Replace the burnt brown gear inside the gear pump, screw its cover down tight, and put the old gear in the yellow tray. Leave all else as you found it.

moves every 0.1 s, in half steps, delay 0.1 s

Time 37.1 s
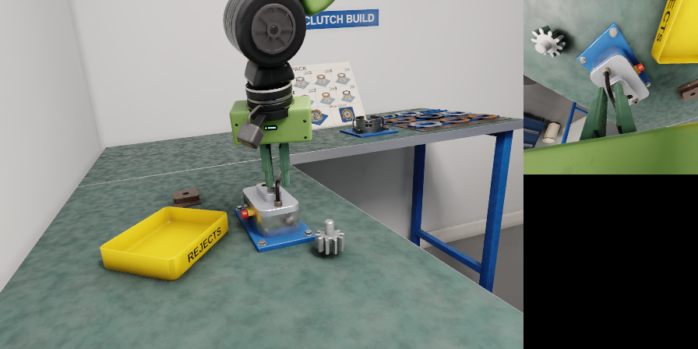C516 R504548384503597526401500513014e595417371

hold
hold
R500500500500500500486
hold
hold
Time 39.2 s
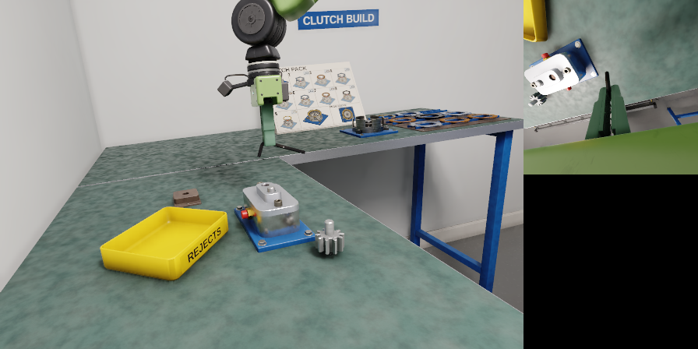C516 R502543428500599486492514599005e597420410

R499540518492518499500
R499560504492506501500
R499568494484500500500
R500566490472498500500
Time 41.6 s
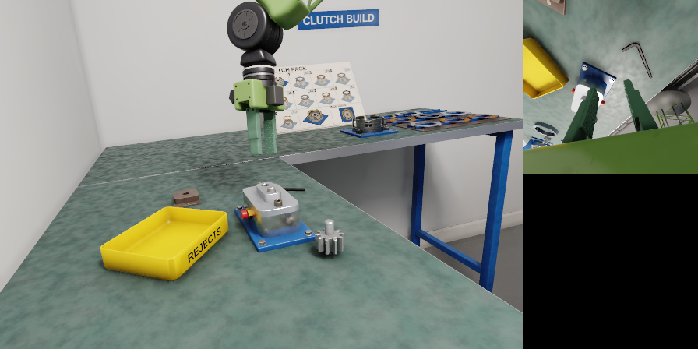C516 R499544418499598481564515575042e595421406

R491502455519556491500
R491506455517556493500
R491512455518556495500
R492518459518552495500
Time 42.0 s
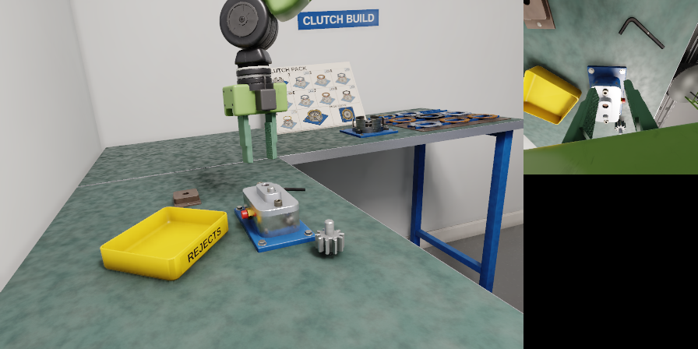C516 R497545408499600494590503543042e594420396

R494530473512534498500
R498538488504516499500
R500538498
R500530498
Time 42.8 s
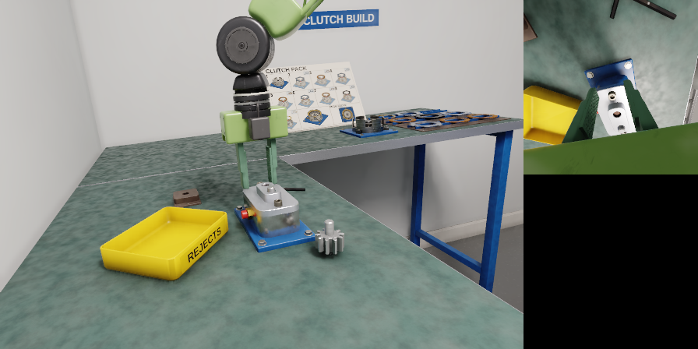C516 R496554405500600499596500528042e589424392

hold
R500500500502500500474
hold
hold
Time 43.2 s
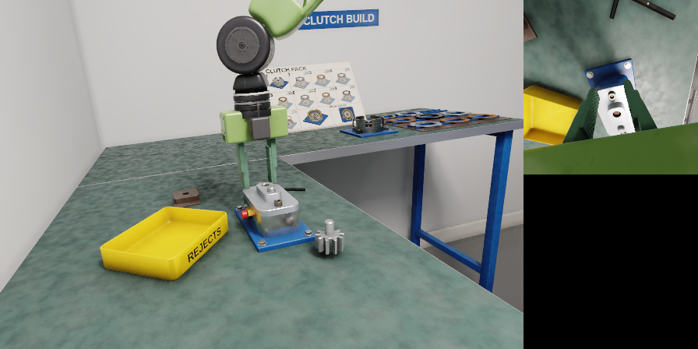C516 R496554404500600500596500528030e589424392

hold
hold
R502502502
R507508505
R512508496
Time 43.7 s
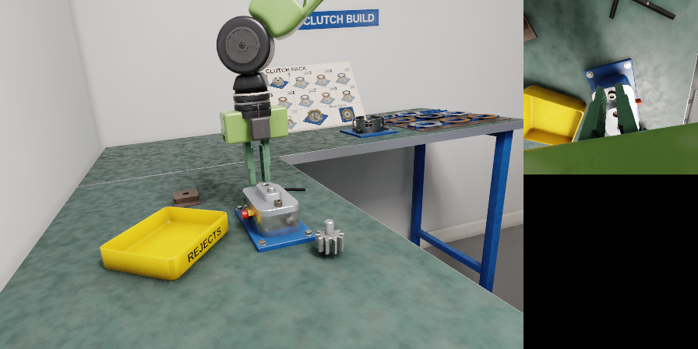C516 R496554405500600500596500528016e590424392

R515504480
R508504473
R493504479
R482504503
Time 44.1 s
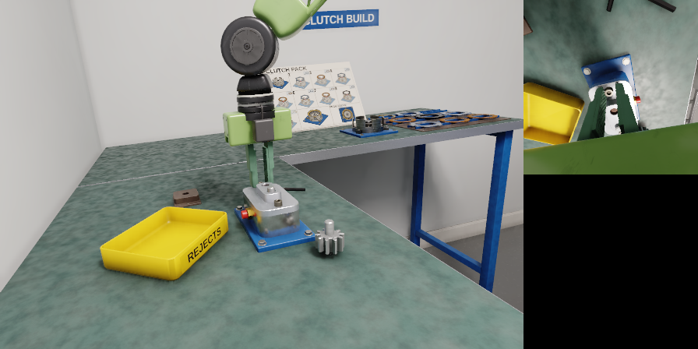C516 R497555401500600500596500528016e590424390

R480502531
R488502540
R506502527
R519502495
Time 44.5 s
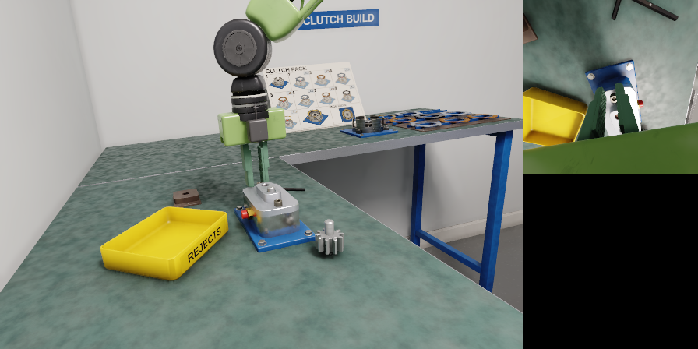C516 R495555407501600500596499528016e589425394

R521498466
R508500458
R497500464
R482500501
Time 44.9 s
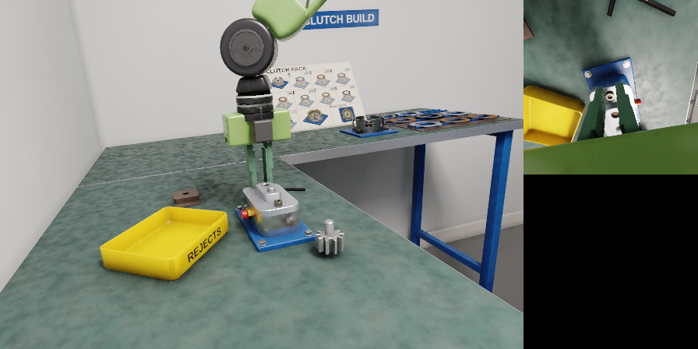C516 R497555401500600501596500528016e589424390

R479502534
R488502540
R506502525
R519502495
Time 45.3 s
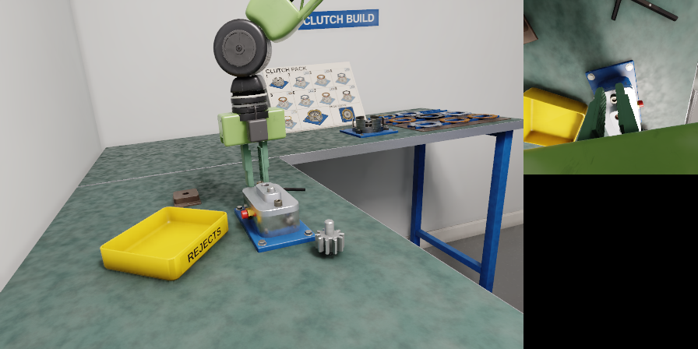C516 R495555407501600500596499528016e589425393

R522498468
R508500458
R497500464
R482500503
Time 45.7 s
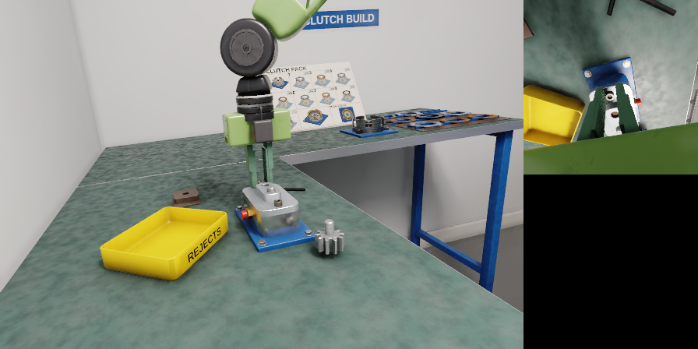C516 R497555402499600501596500528016e590423391

R479502534
R488502540
R506502525
R519502495
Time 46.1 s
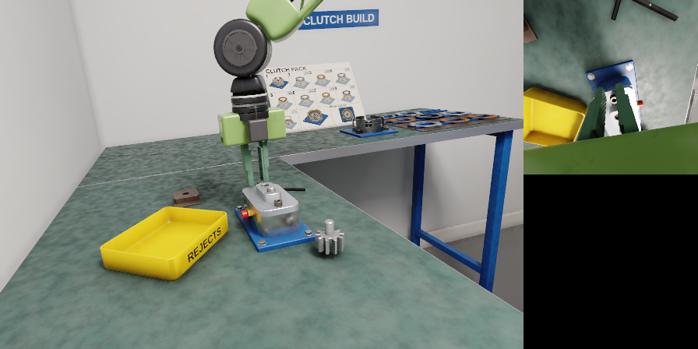C516 R495555407501600500596499528016e589425393

R520498469
R508500458
R497500464
R482500501
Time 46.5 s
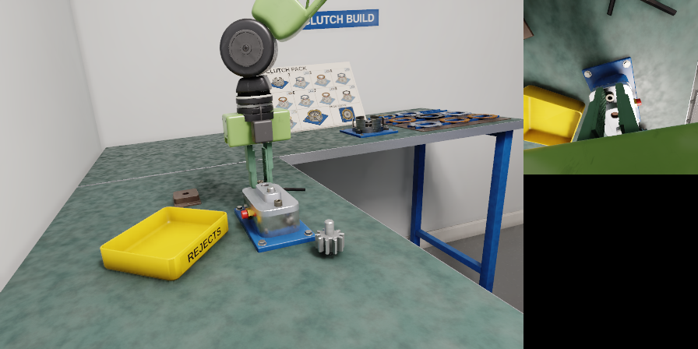C516 R497555401500600501596500528016e589424390

R479502534
R488502540
R506502525
R519502495
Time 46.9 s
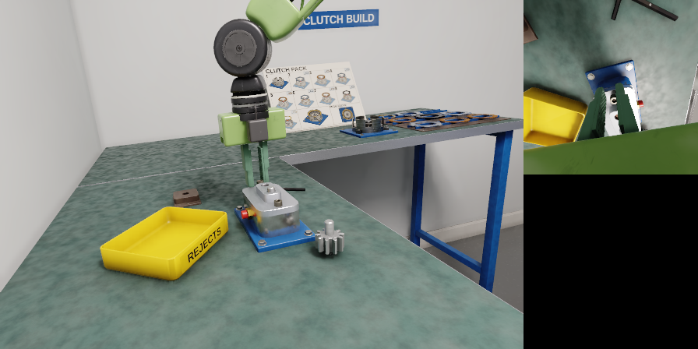C516 R495555406501600500596499528016e589425393

R520498469
R508500458
R497500466
R482500503
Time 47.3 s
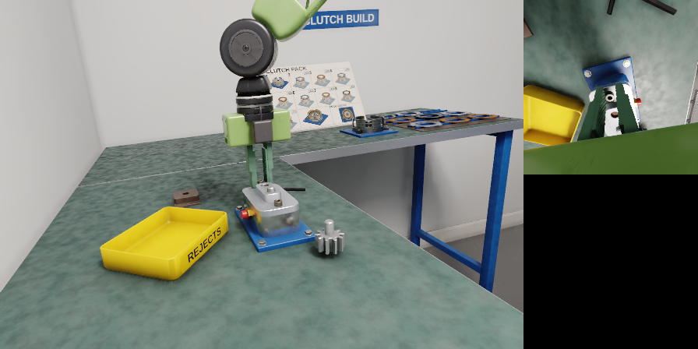C516 R497555401500600501596500528016e589424390

R479502534
R488502538
R508502523
R521500495
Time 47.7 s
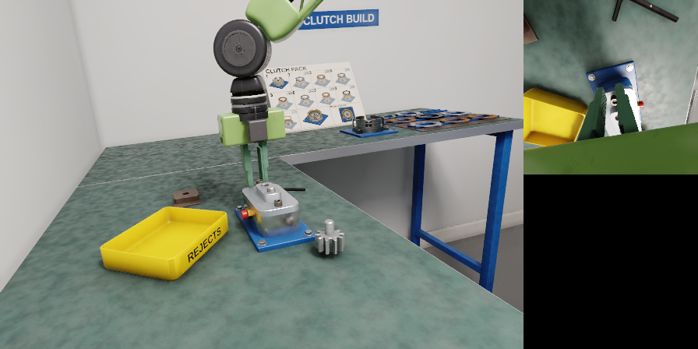C516 R495555406501600500596499528016e589425393

R522498468
R508502460
R494500473
R479500505
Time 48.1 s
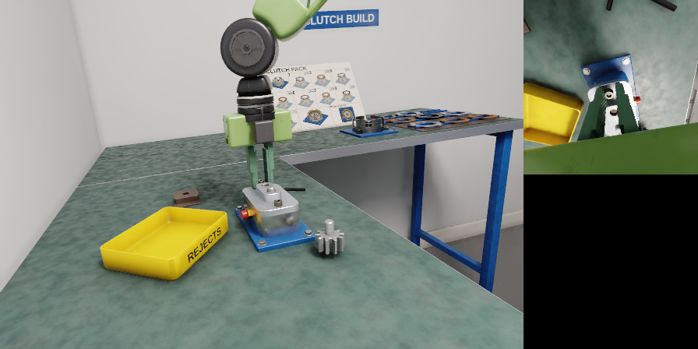C516 R497555401500600500596500528016e589424390

R479500534
R490500538
R508502523
R522500497
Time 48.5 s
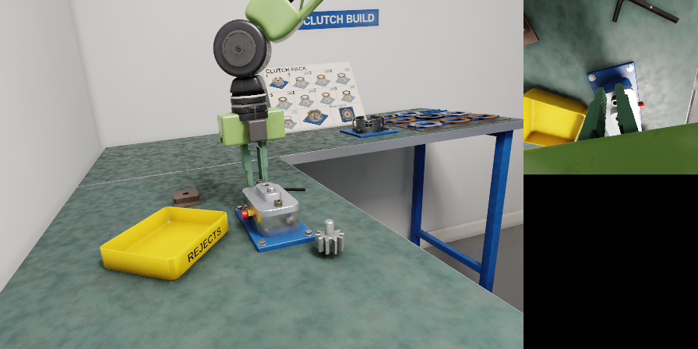C516 R495555407501600500596499528016e589425393

R520498475
R509498466
R504494475
R497492492
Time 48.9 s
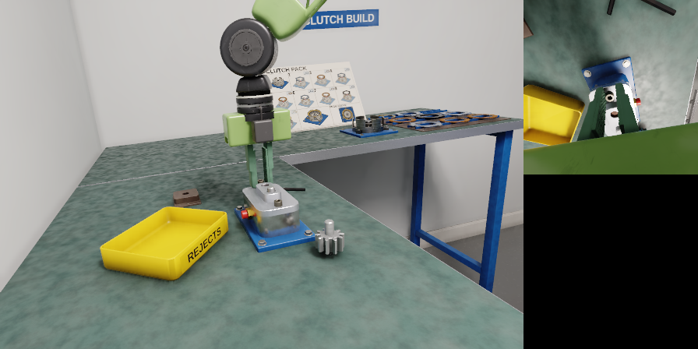C516 R497555402500600500596500528016e590423390

hold
hold
hold
R500484498
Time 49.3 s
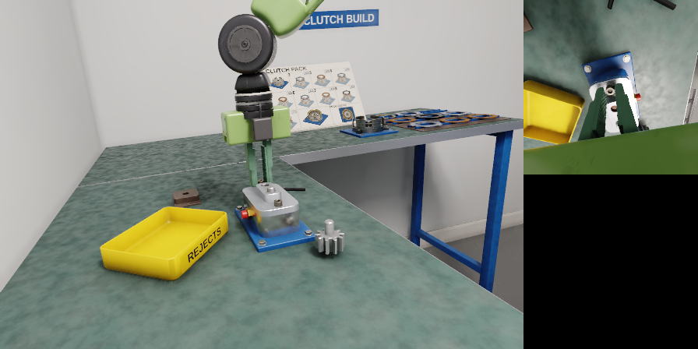C516 R497554402500600500596500528016e590423390

R503468491
R508470474
R513488454
R521500426
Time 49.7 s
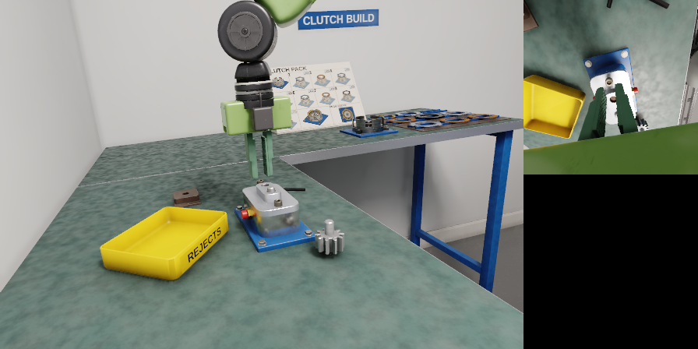C516 R498549398500600500596500528016e593420387

R528500407
R525498411
R520504432
R512520462
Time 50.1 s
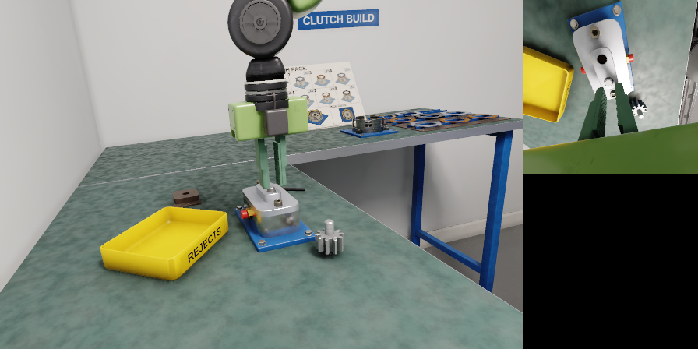C516 R503549380500600501596500528016e596416377

R506530483
R499530496
R500520498
R500508500
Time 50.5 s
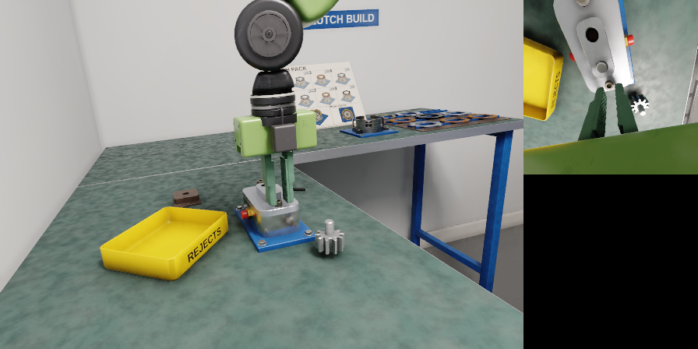C516 R504555376500600500596500528016e593418376

hold
hold
R496500499
R490500498
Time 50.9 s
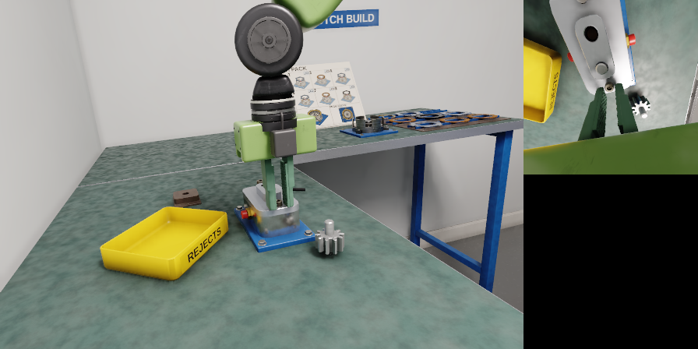C516 R504555376500600500596500528016e593419376

R487502510
R485502524
R498502525
R512500512
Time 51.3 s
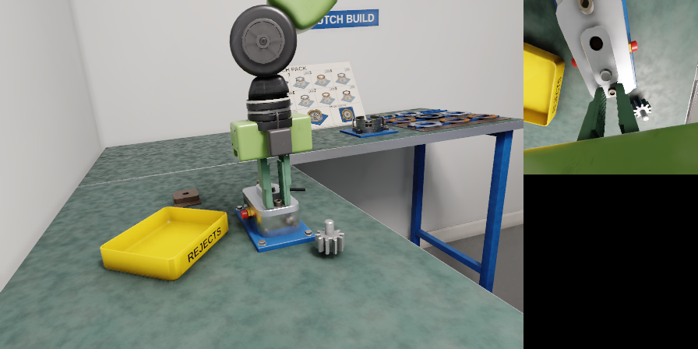C516 R503555380501600500596499528016e593419378

R520500485
R519500463
R507500463
R489500483
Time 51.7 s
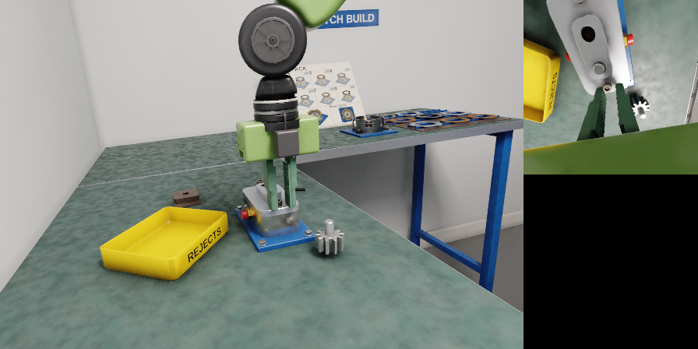C516 R505555374500600500596500528016e594418374

R478500515
R484500539
R498500543
R509500523
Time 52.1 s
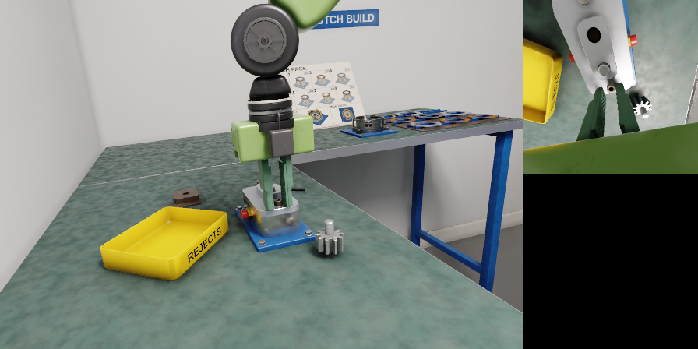C516 R503555380501600500596499528016e593419378

R520498483
R518500461
R507500465
R490500485
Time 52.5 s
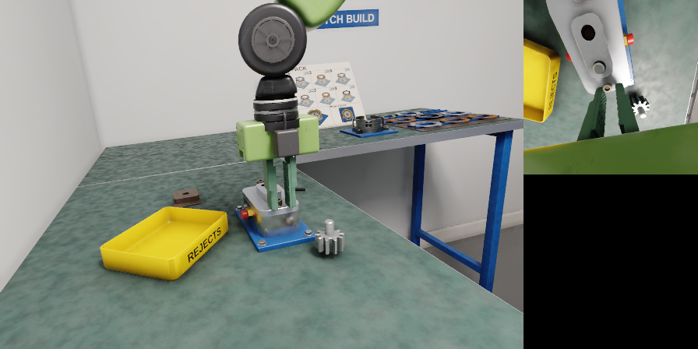C516 R505555374500600500596500528016e594418375

R478500517
R484500539
R496500541
R511502519
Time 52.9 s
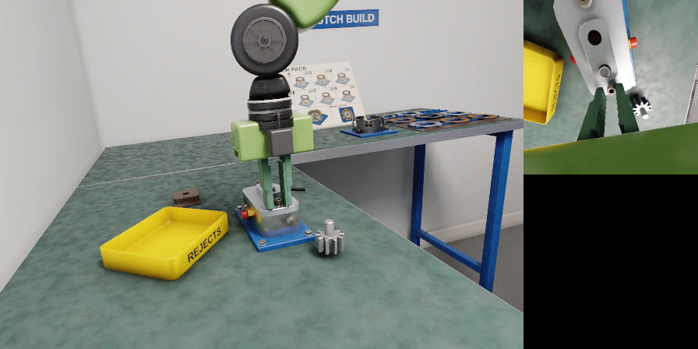C516 R503555380501600500596499528016e593419378

R522500483
R518500461
R507500465
R490500485
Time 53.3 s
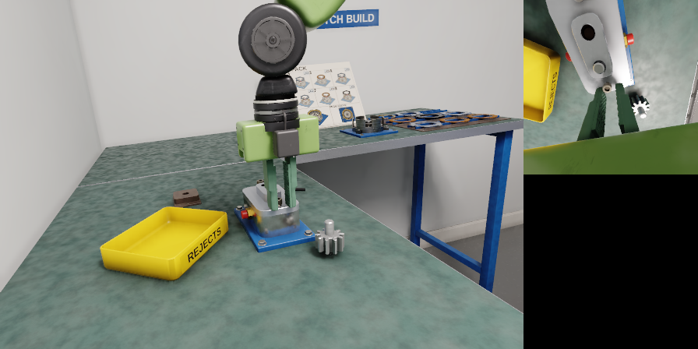C516 R505555374500600500596500528016e594418375

R478500517
R484500539
R496500541
R511502519
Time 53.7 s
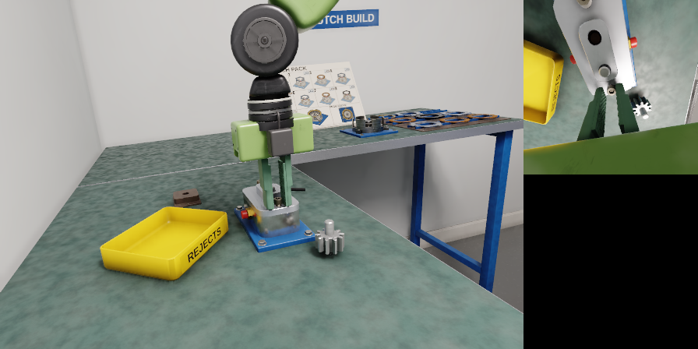C516 R503555380501600500596499528016e593419378

R522500483
R518498461
R507500465
R490500485
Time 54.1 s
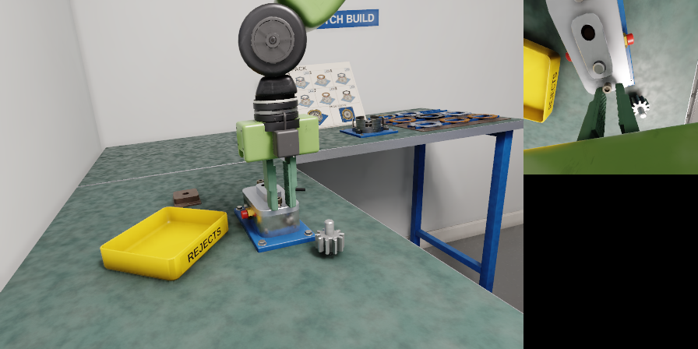C516 R505555374500600500596500528016e594418375

R478500515
R484500539
R496500541
R511502521
